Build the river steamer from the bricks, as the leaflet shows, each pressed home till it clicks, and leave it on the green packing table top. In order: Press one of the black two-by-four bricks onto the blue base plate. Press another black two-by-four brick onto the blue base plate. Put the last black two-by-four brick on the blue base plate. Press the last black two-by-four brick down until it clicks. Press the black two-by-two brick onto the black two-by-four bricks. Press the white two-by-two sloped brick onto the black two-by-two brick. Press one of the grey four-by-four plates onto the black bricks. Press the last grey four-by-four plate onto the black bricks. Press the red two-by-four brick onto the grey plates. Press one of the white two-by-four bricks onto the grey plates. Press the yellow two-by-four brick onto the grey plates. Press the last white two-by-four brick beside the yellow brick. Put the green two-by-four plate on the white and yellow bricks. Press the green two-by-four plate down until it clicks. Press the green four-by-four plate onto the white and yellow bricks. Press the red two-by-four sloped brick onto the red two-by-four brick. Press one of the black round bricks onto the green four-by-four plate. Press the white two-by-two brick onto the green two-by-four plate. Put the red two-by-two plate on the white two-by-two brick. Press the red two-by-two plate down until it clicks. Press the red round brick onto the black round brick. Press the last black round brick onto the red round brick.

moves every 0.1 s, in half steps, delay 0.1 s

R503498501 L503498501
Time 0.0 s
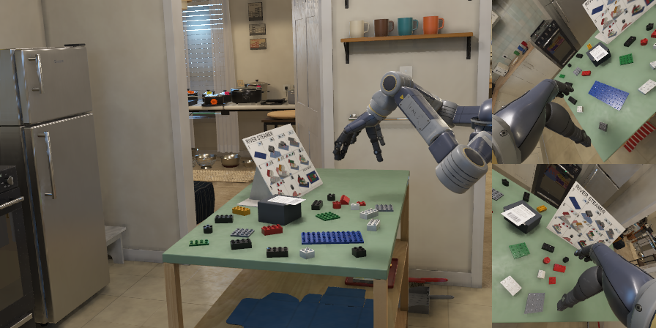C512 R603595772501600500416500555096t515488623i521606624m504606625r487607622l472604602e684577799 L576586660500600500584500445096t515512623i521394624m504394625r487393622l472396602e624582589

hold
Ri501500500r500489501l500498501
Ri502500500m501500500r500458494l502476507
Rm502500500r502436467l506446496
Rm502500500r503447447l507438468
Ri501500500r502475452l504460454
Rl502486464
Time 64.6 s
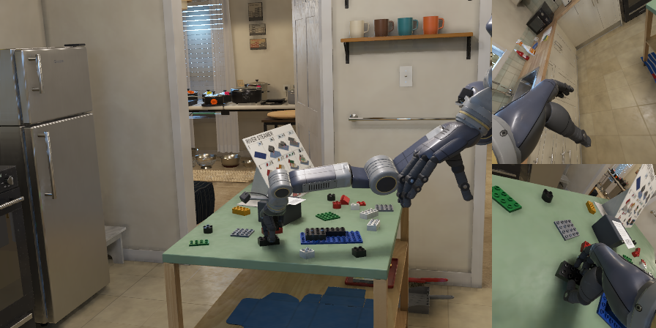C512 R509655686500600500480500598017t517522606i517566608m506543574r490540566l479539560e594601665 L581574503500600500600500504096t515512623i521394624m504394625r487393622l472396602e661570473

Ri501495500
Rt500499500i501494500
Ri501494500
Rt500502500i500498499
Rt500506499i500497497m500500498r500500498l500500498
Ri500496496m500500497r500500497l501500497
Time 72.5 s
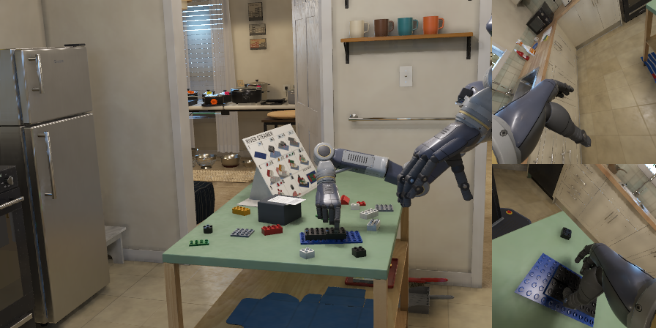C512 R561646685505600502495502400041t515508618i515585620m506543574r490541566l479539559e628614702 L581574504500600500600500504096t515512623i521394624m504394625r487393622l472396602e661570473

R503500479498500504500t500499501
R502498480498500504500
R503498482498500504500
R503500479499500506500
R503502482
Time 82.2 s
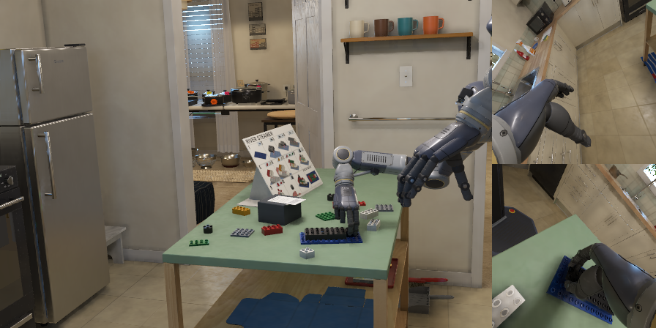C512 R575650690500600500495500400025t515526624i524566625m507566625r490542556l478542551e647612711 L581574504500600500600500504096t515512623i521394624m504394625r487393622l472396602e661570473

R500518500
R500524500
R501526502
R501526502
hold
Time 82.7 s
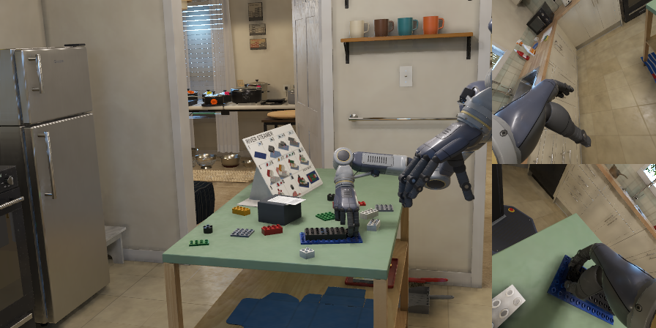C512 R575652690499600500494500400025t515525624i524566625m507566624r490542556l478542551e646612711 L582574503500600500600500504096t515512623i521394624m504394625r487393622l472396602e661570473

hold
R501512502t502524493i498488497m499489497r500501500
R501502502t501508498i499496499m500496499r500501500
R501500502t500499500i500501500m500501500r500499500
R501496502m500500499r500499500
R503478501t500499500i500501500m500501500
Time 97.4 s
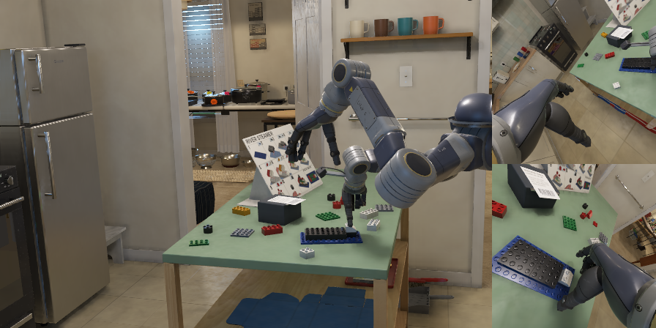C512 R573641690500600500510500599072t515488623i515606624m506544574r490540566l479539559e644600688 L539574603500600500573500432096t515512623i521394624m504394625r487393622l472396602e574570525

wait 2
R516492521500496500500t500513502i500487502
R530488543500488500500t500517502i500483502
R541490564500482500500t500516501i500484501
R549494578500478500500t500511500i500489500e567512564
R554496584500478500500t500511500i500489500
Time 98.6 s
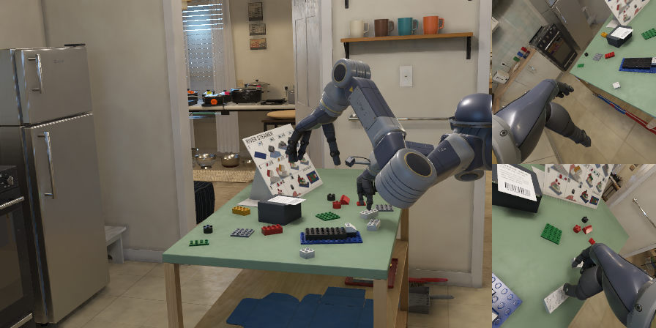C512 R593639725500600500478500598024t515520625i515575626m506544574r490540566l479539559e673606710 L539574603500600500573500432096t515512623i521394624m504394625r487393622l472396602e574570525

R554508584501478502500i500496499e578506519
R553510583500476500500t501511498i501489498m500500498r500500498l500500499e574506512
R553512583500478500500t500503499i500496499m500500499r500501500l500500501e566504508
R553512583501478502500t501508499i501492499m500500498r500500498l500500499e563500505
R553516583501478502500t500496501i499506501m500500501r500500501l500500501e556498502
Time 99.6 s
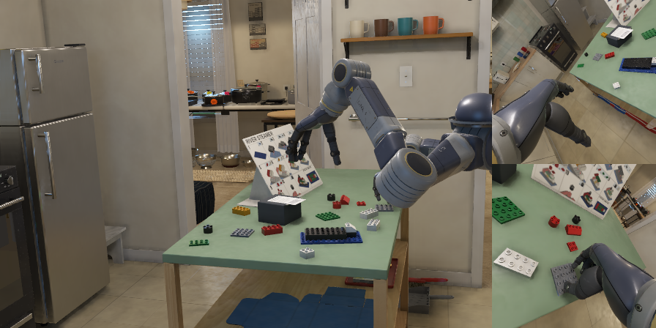C512 R618648766500600500443500582019t515523625i515571625m506543574r490540566l479539560e706607715 L539574603500600500573500432096t515512623i521394624m504394625r487393622l472396602e574570525

hold
hold
R502510496
R502520496
R502522499
R502520499
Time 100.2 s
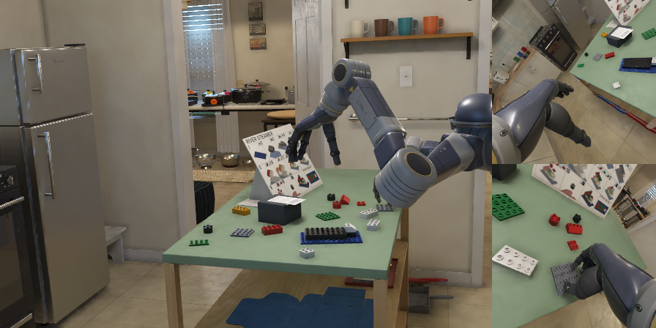C512 R618650766500600500443500582019t515523625i515571625m506543574r490540566l479539560e706608715 L539574603500600500573500432096t515512623i521394624m504394625r487393622l472396602e574570525

R502512499
R502504499
hold
Rt500505500i500496500
Rt500506500i500495500
hold
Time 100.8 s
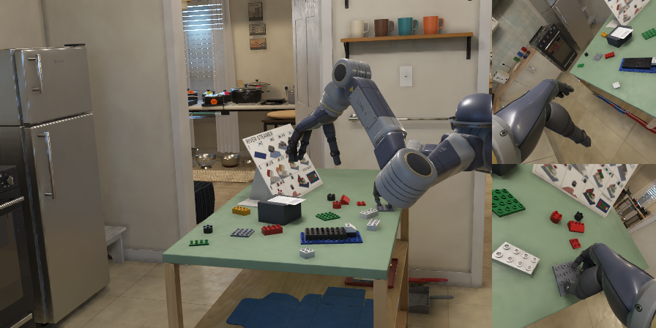C512 R618652766500600500443500582019t515523625i515570625m506543574r490540566l479539560e706610714 L539574603500600500573500432096t515512623i521394624m504394625r487393622l472396602e574570525

Rt500506500i500495500
Rt500506500i500497500
Rt500502499i500499499
Rt501509498i501493498m500500499r500500499l500500499
Rm500500497r500500498l500500498
Ri501493499r500500497l500500497
Rt500508498m500500497
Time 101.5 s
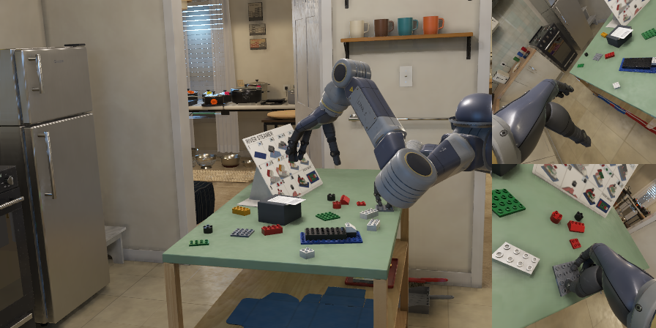C512 R618652765500600500443500582011t515528625i516564625m506544573r490540565l478539558e706609714 L539574603500600500573500432096t515512623i521394624m504394625r487393622l472396602e574570525

Rm500500498r500501498
Rt500508498i500495499m500500498r500501498l501501499
Rt501507498i501494498m500500498l501501498
R503504501t501508498i501492498m500500498r500500498
R503492501t501509497i501491497m500500498r500500498
R500478496t501510497i501490497m500500498l500500499
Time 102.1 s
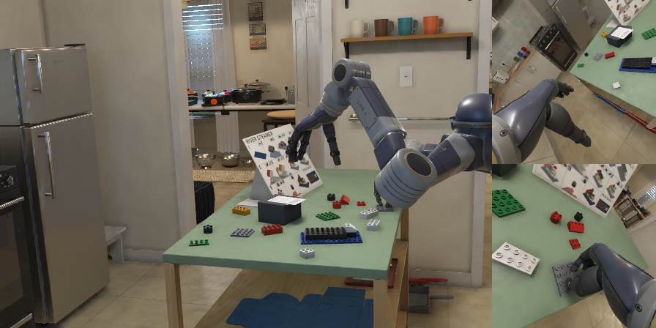C512 R618652766500600500443500582005t515532624i516562625m506544569r490541561l479540555e706609714 L539574603500600500573500432096t515512623i521394624m504394625r487393622l472396602e574570525

R485458476500498500500t501511497r500501498l500500499
R468446454500496500500t501512496i502488496m500501498l500501498
R455450436t501509497i501492497m500500497r500501498e470482512
R446462426500498500500t501507498i501494498r499501498l500501498e461484510
R443474422500496500500t501508498i501492498m500500497r499501498l500501498e454490506
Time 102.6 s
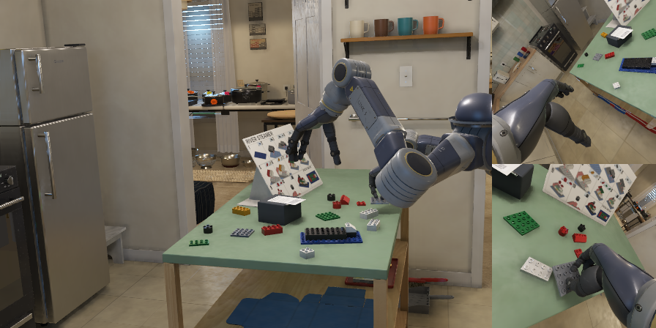C512 R610641755500600500441500581006t515532623i516562625m506544565r490542558l479541553e702607716 L539574603500600500573500432096t515512623i521394624m504394625r487393622l472396602e574570525

R442480420500496500500t501510497i502490497m500501498r499501498e450492503
R442486420t500508498i501492498
R442488420499496498500t501507498i501493498
R442490420
R442494420498496501500e437490490
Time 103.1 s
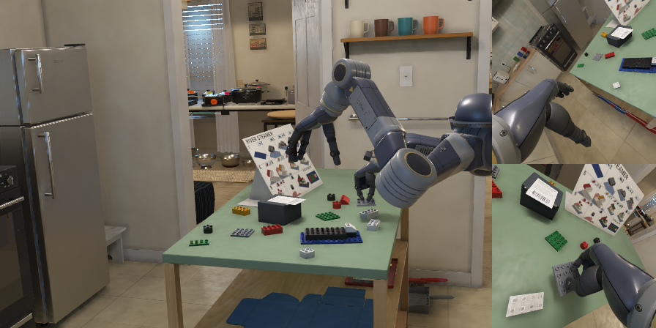C512 R593636732500600500438500579006t515532624i516562625m507545563r489543556l478542551e688605716 L539574603500600500573500432096t515512623i521394624m504394625r487393622l472396602e574570525

R442496420e438488488
R442496420500496500500e432488482
R441498419e430488476
R442500420500498500500e431488470
R442500420501496502500e434488466
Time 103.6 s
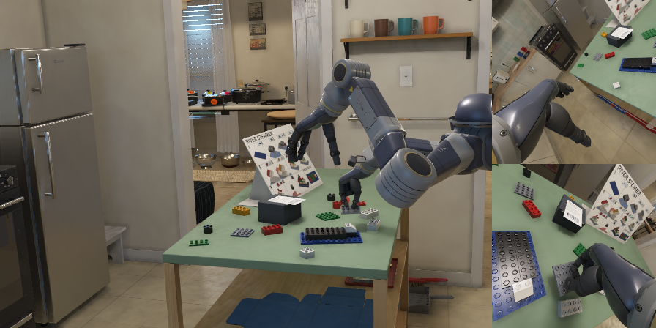C512 R576636710500600500436500577006t516532624i516562625m507545563r489543556l478542551e670602712 L539574603500600500573500432096t515512623i521394624m504394625r487393622l472396602e574570525

R443500422e434486464
R451500430498498501500
R460502440498498501500
R476506466
R494510490
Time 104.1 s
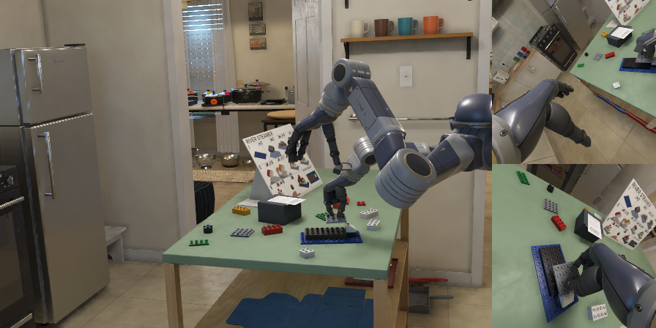C512 R562637691500600500434500575006t516532624i516562625m507545563r489543556l478542551e653598701 L539574603500600500573500432096t515512623i521394624m504394625r487393622l472396602e574570525

hold
R506502501
hold
hold
R505508504496496505500
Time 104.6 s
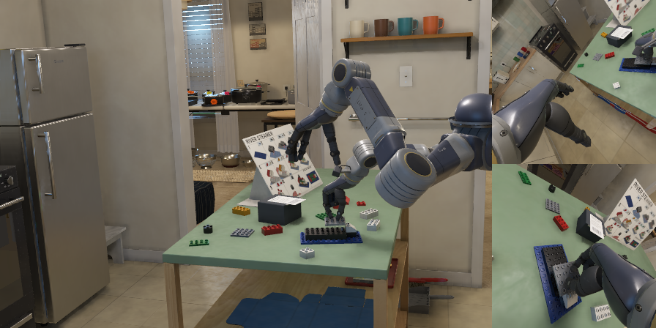C512 R561638690500600500434500575006t516532624i516562625m507545563r489543556l478542551e652599700 L539574603500600500573500432096t515512623i521394624m504394625r487393622l472396602e574570525

R506518506494494509500
R506522506497496507500
R504520502499498503500
R504516500
R504510500
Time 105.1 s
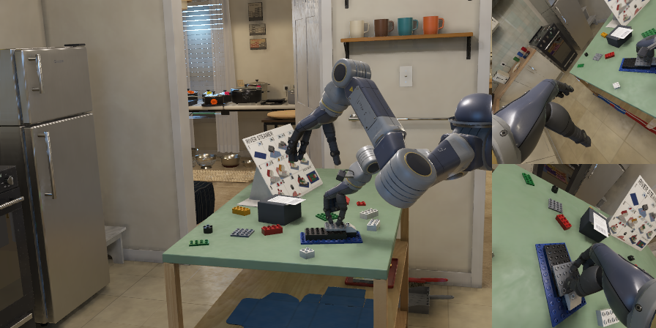C512 R562643691496600497432499573006t516532624i516562625m507545563r489543556l478542551e656603701 L539574603500600500573500432096t515512623i521394624m504394625r487393622l472396602e574570525

R504508500
R504506500
hold
R503502501t500509498i501491497
Rt500511497i501489496
Rt501513496i502487495
R503504501t501516494i502484494
R506512501498500501500t502518493i503482493
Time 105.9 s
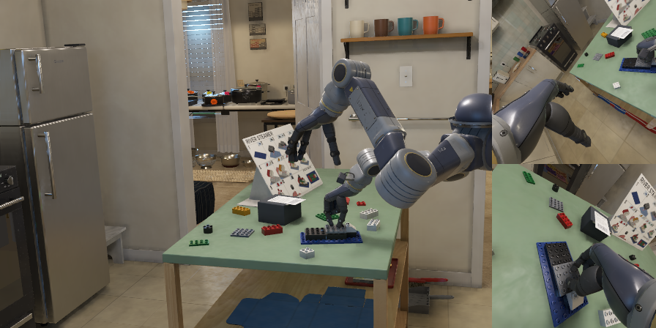C512 R562645691495600497432499573006t515532624i515562625m507545563r489543556l478542551e657604701 L539574603500600500573500432096t515512623i521394624m504394625r487393622l472396602e574570525

R506520501e506504501
R506528501t502518494
R506538501
R506548501
R506556501
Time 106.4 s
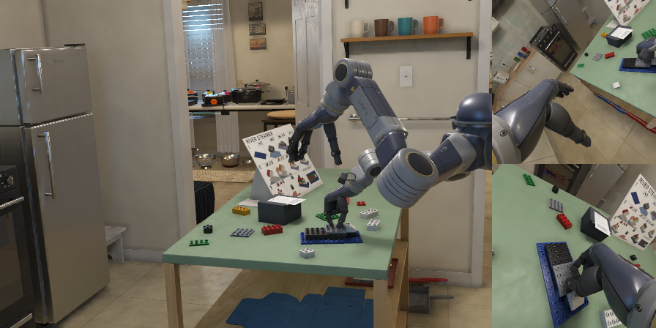C512 R562645691493600496432498573006t515532623i515561625m507545563r489543556l478542551e657604701 L540573602500600500573500432096t515512623i521394624m504394625r487393622l472396602e574570525

R506554501
hold
hold
hold
R504526502t502516495i503484494
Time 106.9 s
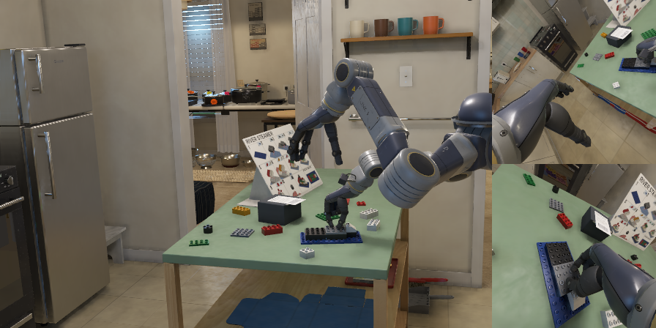C512 R562646691493600496432498573006t515532623i515562625m507545563r489543556l478542551e658605701 L540573602500600500573500432096t515512623i521394624m504394625r487393622l472396602e574570525

R504504502t500506499i501494498m500499505r501498503l500499501
R504498500t500495500i500505500m500499509r501498508l501499504
R504496500t499493501i499507501m500499507r500498506l501498505
R506490498t499489501i499511501l500499504
R506482498t499489501i499507501m500500502r500500502
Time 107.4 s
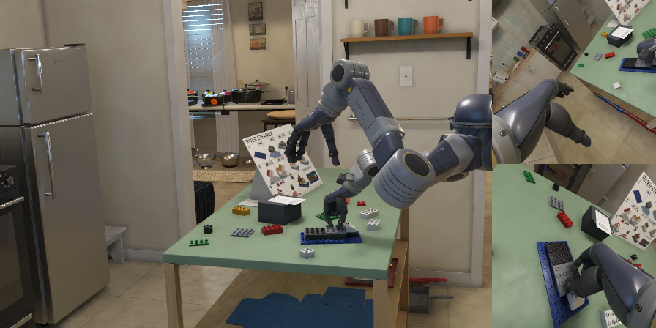C512 R562646691495600496432500573009t515530623i516565625m507544570r490541562l479541555e657604701 L538574603501600500573499432096t515512623i521394624m504394625r487393622l472396602e574570525

R503470501t500495500m500500502r500500502l500500502e495482508
R501464502r500500502
R503466501t500501500m500500502r500500502
R502472499t500501500i500499500l500500501
R503484498
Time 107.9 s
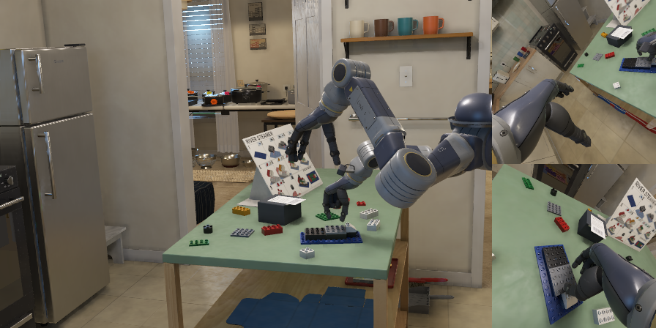C512 R562638691495600496432500573021t515521624i515572626m507543573r490540565l478540558e656601703 L539574603500600500573500432096t515512623i521394624m504394625r487393622l472396602e574570525

hold
Rl500499501
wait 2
Rl501500501
B500501498
B498506493
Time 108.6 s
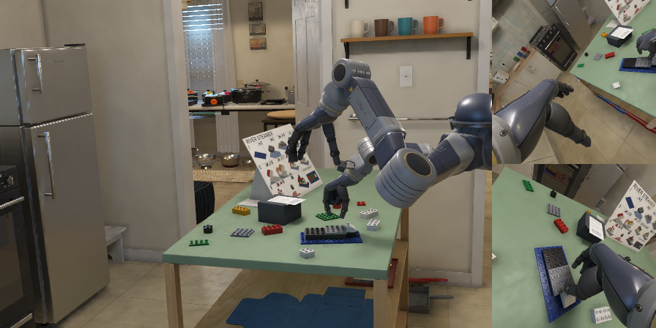C512 R562636691495600496432500573020t515522624i515571626m507543574r490540566l478539560e656600703 L539574603500600500573500432096t515512623i521394624m504394625r487393622l472396602e574570525

B496512487
B494519480
B492525473
B490531466
B488536460
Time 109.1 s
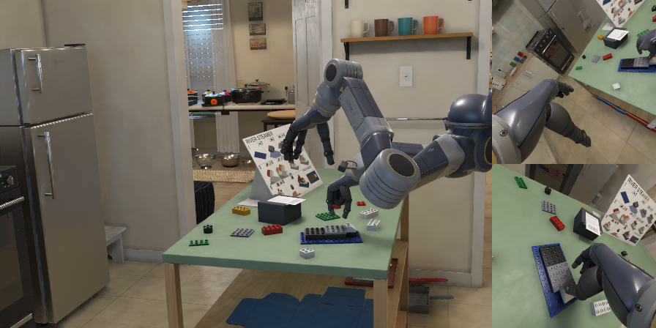C512 R565636691495600496438500578020t515522624i515571626m507543574r490540566l479539560e658600697 L535574604500600500568500426096t515512623i521394624m504394625r487393622l472396602e566570524

B487542454
B486546449
B485550444
R500500500 B484554440
B483558437
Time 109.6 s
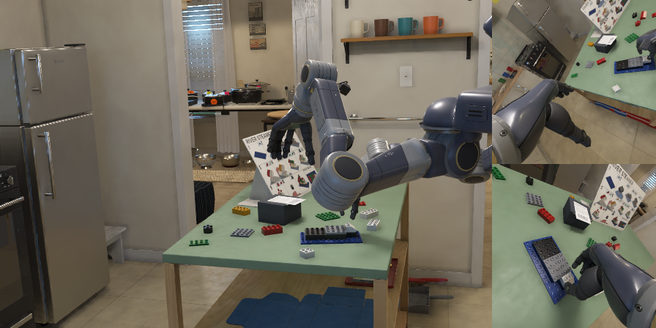C512 R572636688494600497454500589020t515522624i515571626m507543574r490540566l479539560e664600677 L526574609500600500552500415096t515512623i521394624m504394625r487393622l472396602e541570524

B483561435
B482562432
B482563430
B482564430
B482565430
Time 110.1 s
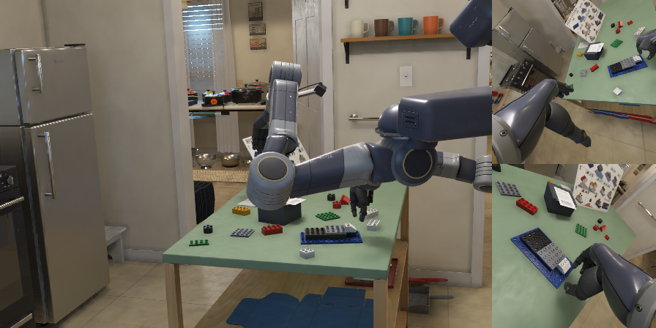C512 R579636682494600499479500598020t515522624i515571626m507543574r490540566l479539560e666600647 L514574618500600500528500404096t515512623i521394624m504394625r487393622l472396602e508570532

B482564430
B482562431
B483560434
B484558437
B484554440
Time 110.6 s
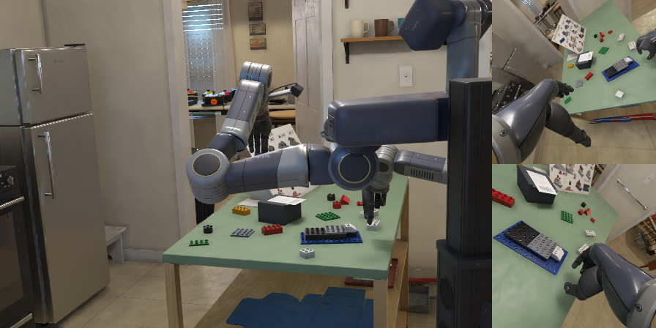C512 R585636675494600501505500600020t515522624i515571626m507543574r490540566l479539560e660600618 L505574630500600500501500400096t515512623i521394624m504394625r487393622l472396602e476570549

B485550444
B486546449
B487542455
B488537460
B490531466
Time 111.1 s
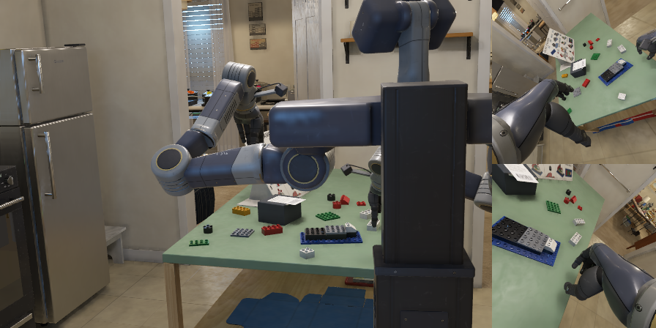C512 R588636668494600502525500597020t515522624i515571626m507543574r490540566l479539560e650600597 L501574640500600500481500402096t515512623i521394624m504394625r487393622l472396602e456570568

B492525472
B494519479
B496512486
B498506493
B500503499
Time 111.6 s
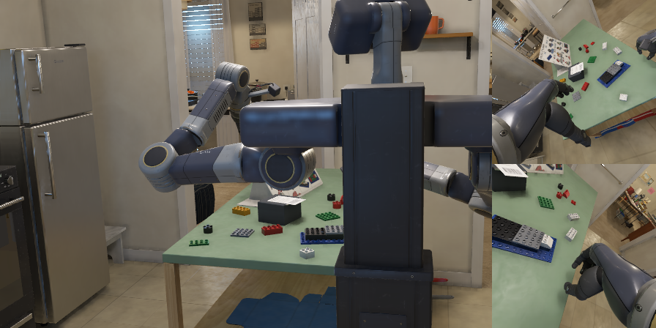C512 R589636665494600502533500594020t515522624i515571626m507543574r490540566l479539560e643600588 L500574645500600500473500404096t515512623i521394624m504394625r487393622l472396602e448570578

B503507503
B507515506
B510523509
B513530511
B516536513
